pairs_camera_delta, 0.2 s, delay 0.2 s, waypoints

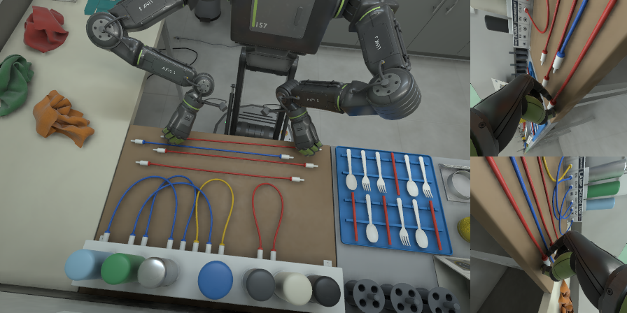R -222 -70 892, -67 26 70, -6 91 -40, 9, tips 15 30 124, 15 64 125, 6 43 74, -10 40 66, -21 39 59. L 265 -28 891, 61 35 71, 8 -92 39, 9, tips 15 -30 124, 15 -64 126, 7 -44 74, -10 -40 66, -21 -39 60. Base. Camera 810, 3 -40 -92

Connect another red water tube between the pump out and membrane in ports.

R: position x=+0 y=+0 z=+1 rotation rx=+0.2 ry=+0.1 rz=-0.1 grip=-9 thumb thumb_x=+0 thumb_y=+6 thumb_z=+0 index index_x=+1 index_y=-8 index_z=-1 middle middle_x=+0 middle_y=+0 middle_z=+0 little little_x=+0 little_y=+0 little_z=+0 | L: position x=+1 y=+0 z=+1 rotation rx=+0.1 ry=+0.3 rz=-0.2 grip=-9 thumb thumb_x=+0 thumb_y=-6 thumb_z=+0 index index_x=+1 index_y=+9 index_z=-1 middle middle_x=+0 middle_y=+0 middle_z=+0 little little_x=+1 little_y=+1 little_z=-1 | base forward=+0 left=+0 turn_left=+0.0
